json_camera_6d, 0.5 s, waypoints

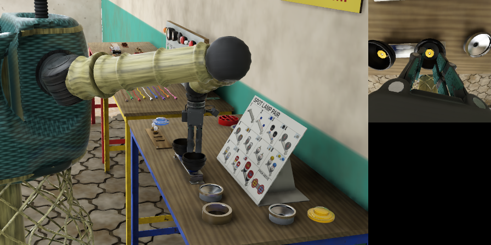R 38 84 1757, -3 95 32, -6 32 -95, 29. Base. Camera 751, 3 -95 -31
{"arm": {"position": [0.038, 0.084, 1.757], "rotation": [0.998, 0.044, -0.043, -0.055, 0.322, -0.945], "gripper": 0.029}, "base": [0.000, 0.000, 0.000]}

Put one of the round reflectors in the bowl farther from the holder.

{"arm": {"position": [0.038, 0.084, 1.758], "rotation": [0.998, 0.045, -0.044, -0.056, 0.320, -0.946], "gripper": 0.029}, "base": [0.000, 0.000, -0.046]}
